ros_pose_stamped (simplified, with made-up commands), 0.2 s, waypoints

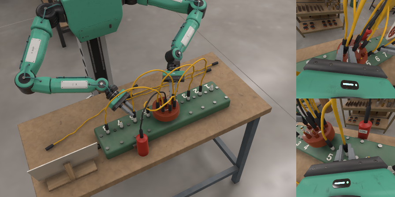R 690 -45 134, 76 43 -48, 50 -87 0, 15. L 726 168 190, 75 -43 -51, -50 -87 0, 15. Base. Camera 1676 -382 1320, -63 27 -72, 44 89 -5
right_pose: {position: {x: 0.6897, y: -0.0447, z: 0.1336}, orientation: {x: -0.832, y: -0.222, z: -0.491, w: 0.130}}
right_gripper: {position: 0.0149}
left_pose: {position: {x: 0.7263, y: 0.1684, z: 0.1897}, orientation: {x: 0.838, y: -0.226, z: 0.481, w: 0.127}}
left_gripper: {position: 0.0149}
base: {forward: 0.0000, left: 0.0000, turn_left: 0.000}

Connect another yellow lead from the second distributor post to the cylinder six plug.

right_pose: {position: {x: 0.6898, y: -0.0443, z: 0.1155}, orientation: {x: -0.835, y: -0.222, z: -0.488, w: 0.129}}
right_gripper: {position: 0.0000}
left_pose: {position: {x: 0.7251, y: 0.1681, z: 0.1706}, orientation: {x: 0.840, y: -0.226, z: 0.476, w: 0.128}}
left_gripper: {position: 0.0000}
